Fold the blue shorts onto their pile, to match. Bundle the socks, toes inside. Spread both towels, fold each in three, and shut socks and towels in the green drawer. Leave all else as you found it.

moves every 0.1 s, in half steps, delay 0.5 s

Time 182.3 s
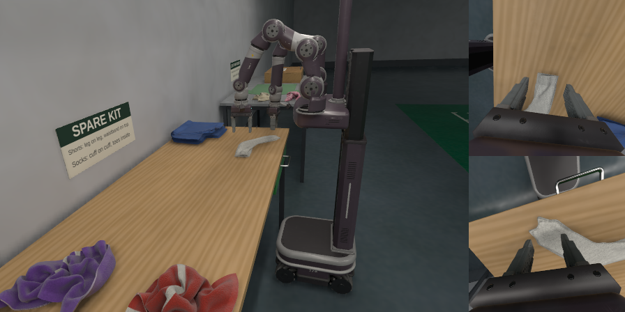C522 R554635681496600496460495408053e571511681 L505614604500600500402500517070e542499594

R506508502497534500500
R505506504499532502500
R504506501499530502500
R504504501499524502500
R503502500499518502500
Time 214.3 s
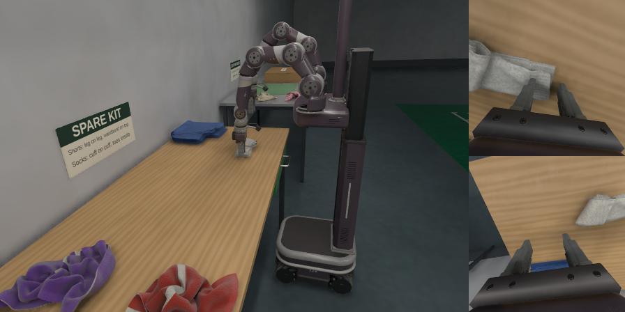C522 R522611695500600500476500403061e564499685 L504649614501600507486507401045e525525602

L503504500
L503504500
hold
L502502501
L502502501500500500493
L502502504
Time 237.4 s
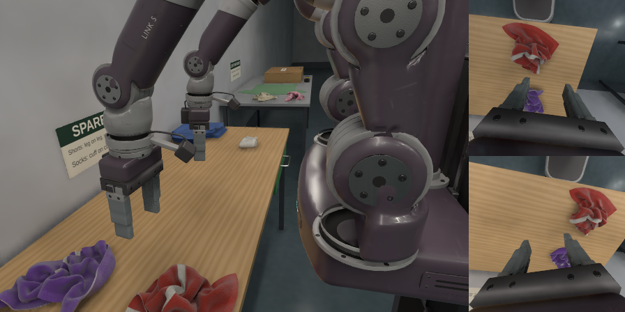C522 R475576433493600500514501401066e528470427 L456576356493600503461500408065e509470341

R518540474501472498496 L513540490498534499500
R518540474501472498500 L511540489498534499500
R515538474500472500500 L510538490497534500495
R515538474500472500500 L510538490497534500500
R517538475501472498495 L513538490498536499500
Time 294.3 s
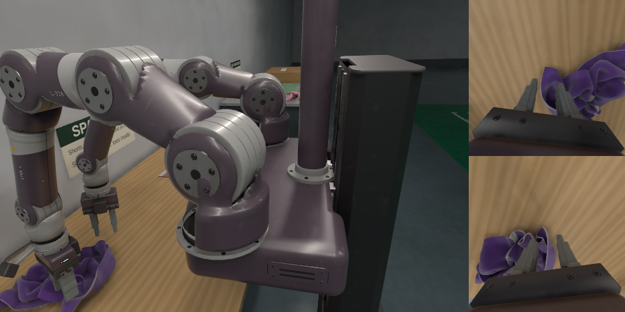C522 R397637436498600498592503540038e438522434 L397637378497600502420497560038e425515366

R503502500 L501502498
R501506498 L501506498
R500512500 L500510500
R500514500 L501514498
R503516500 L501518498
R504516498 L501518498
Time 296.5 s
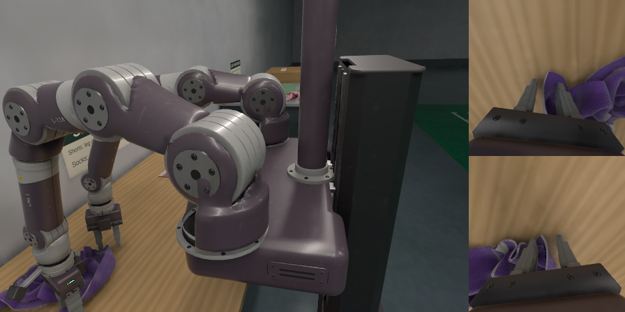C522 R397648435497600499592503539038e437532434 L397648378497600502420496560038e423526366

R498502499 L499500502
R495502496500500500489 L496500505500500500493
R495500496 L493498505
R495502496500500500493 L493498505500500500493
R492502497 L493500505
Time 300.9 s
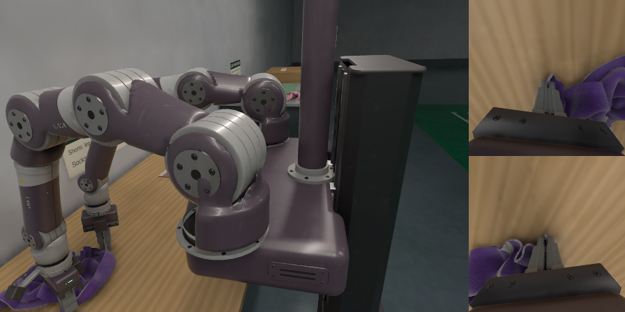C522 R395648434496600499592504539007e436534433 L395650380497600502420496560003e423529367

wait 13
R506494499500502497500 L503492500498498499500
R508482499501506496500 L504480498498494499500
R512466501501512496500 L501466498498492499500
R513454503501514496500 L501454498498492496500
R513446503501516496500 L503446500498492496500
R514444501501516496500 L503444500497490498500
R516444502501518498500 L503444500498488499500
R516446505502518501500 L501442498500488500500
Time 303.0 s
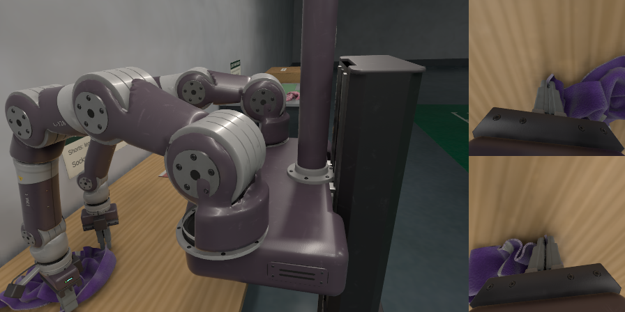C522 R395646434498600499593502536007e437530433 L395647380498600502419497558003e423525367

R516446505500518503500 L501442498502488501500
R518444504500518503500 L501444498500488503500
R516444505500518503500 L501444498500488503500
R516446505500518503500 L501442498500490503500
R516446505500518503500 L501442498502490504500
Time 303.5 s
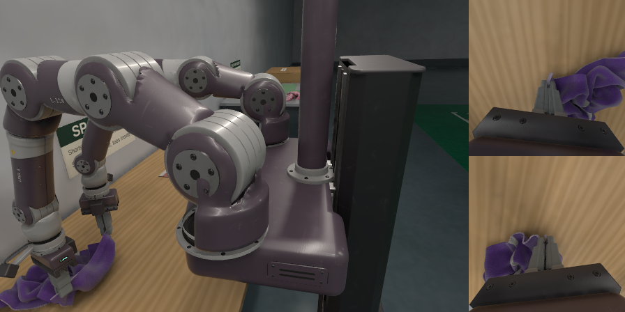C522 R399632435500600500598500521007e439516433 L395633380499600500414499550003e426512366

R516444505500518503500 L503444500502488504500
R515448504500518503500 L504448498502488501500
R515454504499516502495 L501452498502490501500
R513462503499512502500 L500460500500492503500
R509472502500508500500 L501472498499494502500
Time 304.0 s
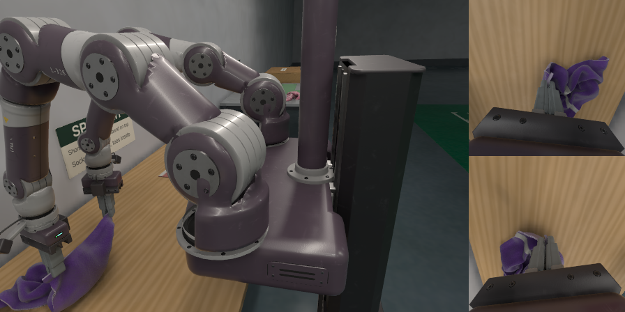C522 R403617437496600501600504504006e445501433 L395618379496600501409496542003e431499364

R506484502 L501484498
R503494500500502500500
hold
hold
hold
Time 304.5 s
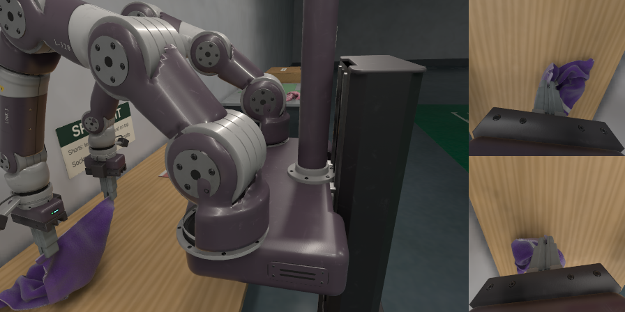C522 R406605438494600501599506490004e451491434 L395605379493600501406493533003e436491362

hold
R506484499500502503500 L506484499502498501500
R510470500501504506500 L507470498503498505500
R513454500502504507500 L511454496504498508500
R517442498503504510500 L514442495503496510500
R520434498501506511500 L515434497503496510500
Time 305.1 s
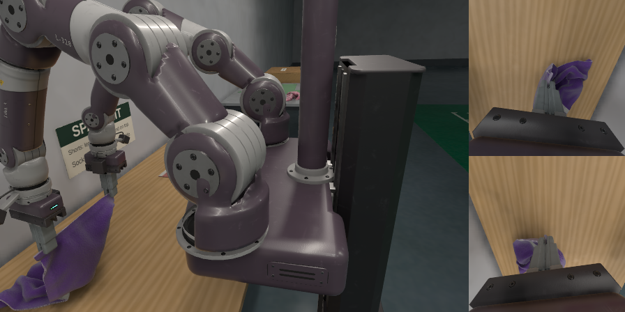C522 R407604438494600501599506489004e451491434 L395604379493600501406493532003e436490362

R520430500501506511500 L515430497504496511500
R519428502503506512500 L514430495503496512500
R518428499503506512500 L514430495503496512500
R520428498503506512500 L515428494504496511500
R520428500503506512500 L515428494504496511500
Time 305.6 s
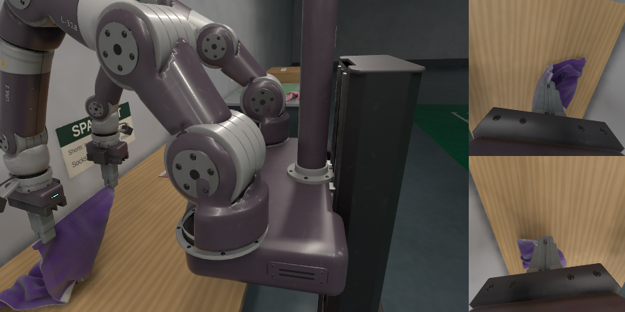C522 R409594438487599503598513486004e460480433 L397594378487599503406487530003e445480358

R520426500502504514500 L515428494504498511500
R518428499500504513500 L515428494503498512500
R518432499501506511500 L515432494503496512500
R517438501503506510500 L514440495504496511500
R514450501504504508500 L511452496504498508500
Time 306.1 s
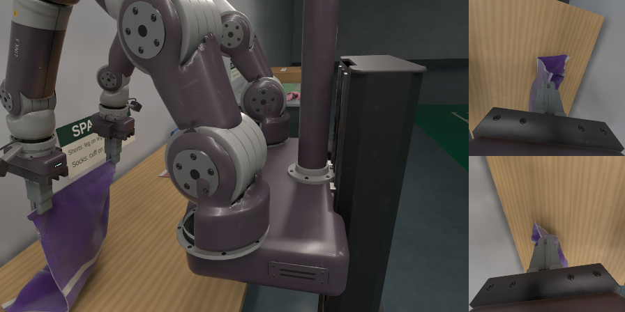C522 R414575438476597506595525481004e477467431 L400574377476597506407475526003e460468352

R509462502502502507500 L505464497501498506500
R506480502 L502480497500498503500
L501492498
R499498502
hold
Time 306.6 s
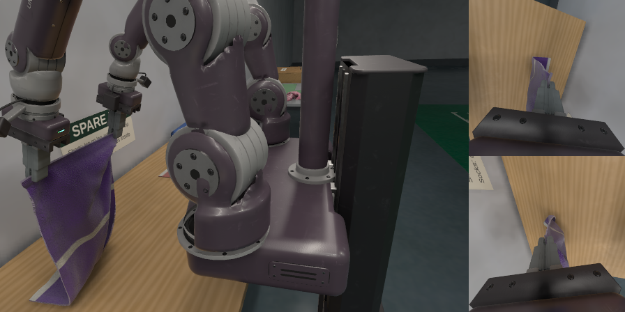C522 R419557437466594509591535478004e494460430 L404557376465593509409464523003e475461346

hold
R502494501 L502496497
R503484502e497482500 L502486497e496482502
R503470502e497466500 L501472498e496468502
R502458501e497456500 L501458498e496456502
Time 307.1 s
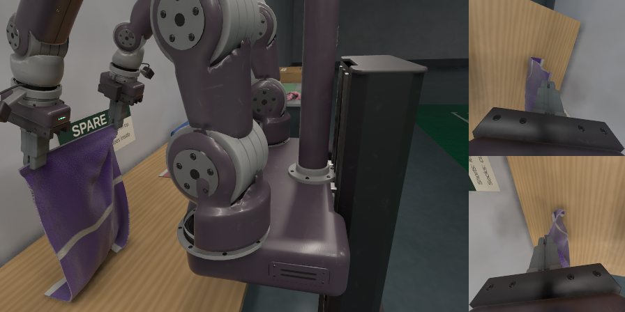C522 R420553437464593509590537477004e496459429 L404553376464593510410462522003e477461345

R502450501e500454500 L502450497e500454500
R502440501e506452499 L502442497e504452498
R502448501e503454500 L501448498e501456498
R502456501e497456500 L501456498e497458500
R502456501e497456500 L500458497e497456500
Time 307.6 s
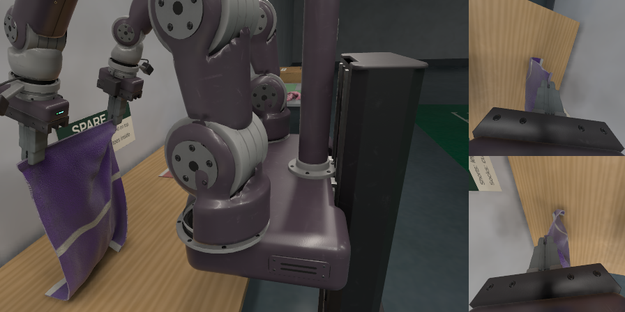C522 R420549437464593509590537477004e496453429 L404549376464593510410462522003e477455345

R502454501e500456500 L500454497e497454500
R502454501e500456500 L501454498e500456500
R502456501e499456502 L501458498e499458502
R502458501e497458500 L502458497e497458500
R502460501e497458500 L501458498e497458500
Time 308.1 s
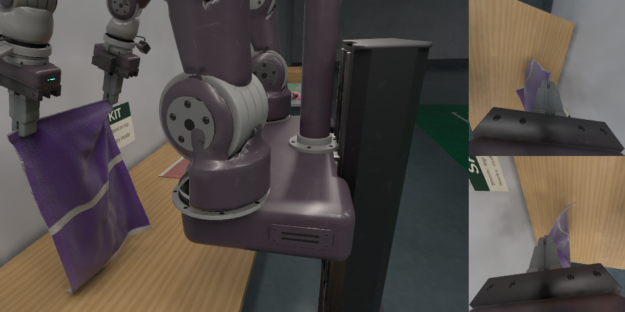C522 R420535437464593509590537478004e497441429 L405535376464593509410462522003e477442345

R502464501e494458501 L501464498e496458502
R502472501e492462501 L501474498e492462504
R503486502e494478501 L501486498e493478502
hold
R502500501
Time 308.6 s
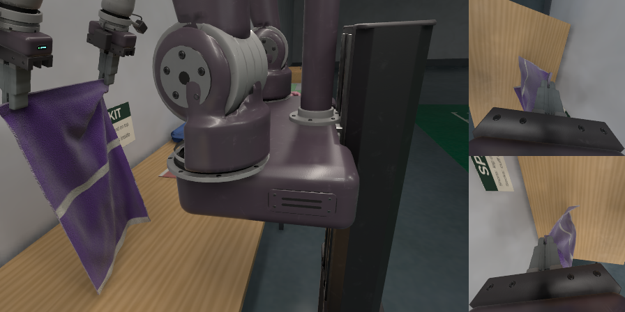C522 R420523437464593509590537478004e497429429 L404523376464593510410462522003e477430345

hold
hold
hold
hold
B500497500
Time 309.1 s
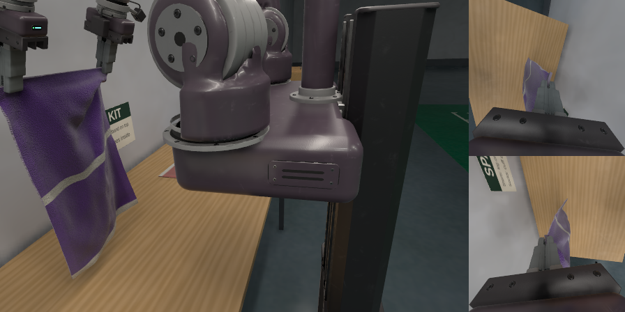C522 R420519437464593509590537477004e496424429 L404519376464593510410462522003e476425345

B500489500
L503500500 B501479500
B501469500
B501460499
B501452499
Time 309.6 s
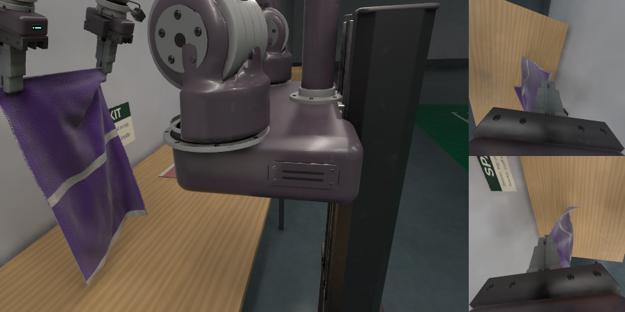C522 R420518437464593509590537477004e496424430 L404518376464593510410462522003e477425346

B502445499
B502440499
B502437499
B502434499
B502433499
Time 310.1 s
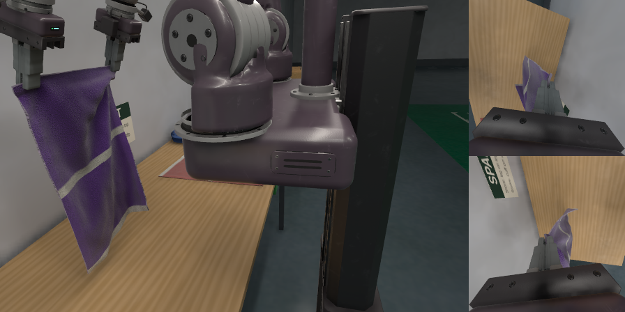C522 R423518452464593509590537477004e500424447 L408519391464593510410462522003e480425363

B502434499
B502436499
B501440500
B501446500
B501453499
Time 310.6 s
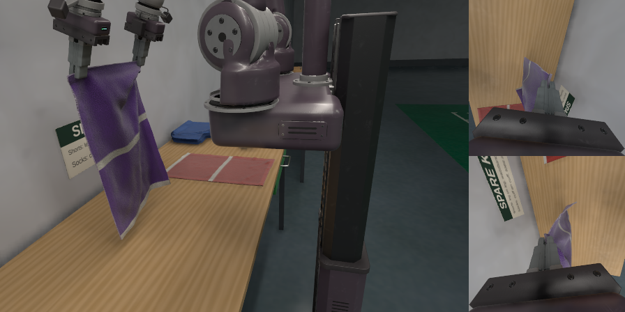C522 R430518485464593510590537477004e507424481 L415519424464593510410462522003e487425397

B501460499
B501469500
B501479500
B501489500
hold
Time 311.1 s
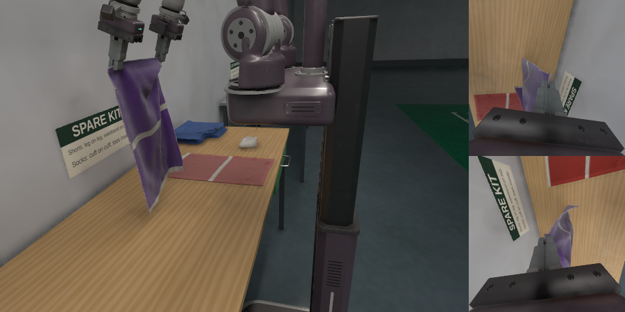C522 R438519519464593509590537477004e514424511 L422518457464593509410462523003e494425427

hold
hold
hold
hold
hold
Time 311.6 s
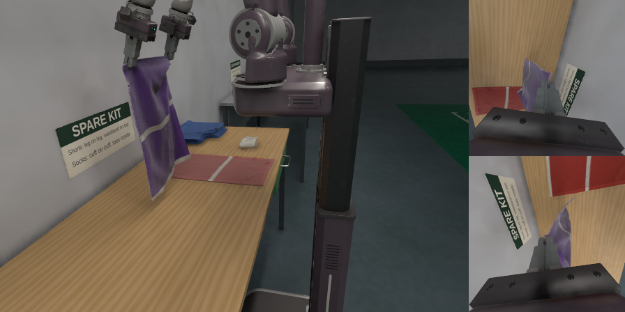C522 R440519531464593509590537477004e516424521 L425518469464593509410462523003e496425437

R503498502 L503498502
hold
hold
hold
hold
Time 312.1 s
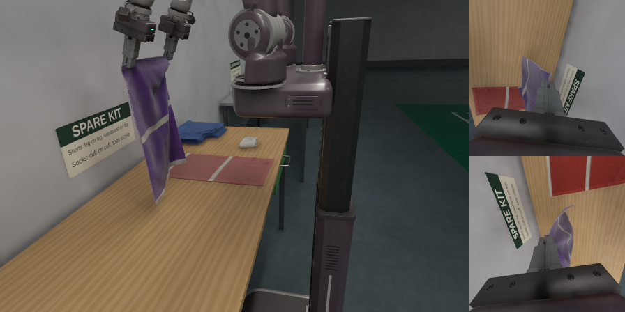C522 R440518529464593510590537477004e516424521 L424518468464593510410462522003e496425437

hold
hold
R502500501
hold
hold
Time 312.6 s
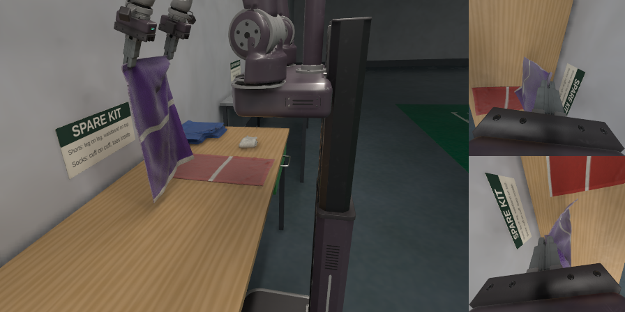C522 R440518529464593510590537477004e517424521 L425518468464593510410462522003e496425437

hold
hold
hold
hold
hold
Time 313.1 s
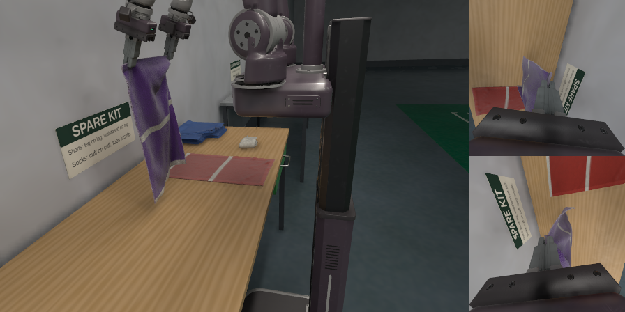C522 R440518529464593510590537477004e517424521 L425518469464593510410462522003e496425437

hold
hold
hold
hold
hold
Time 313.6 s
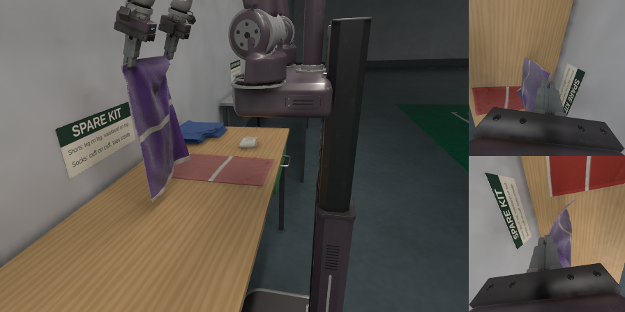C522 R440518529464593510590537477004e517424521 L425518469464593510410462522003e496425437

hold
hold
hold
hold
hold
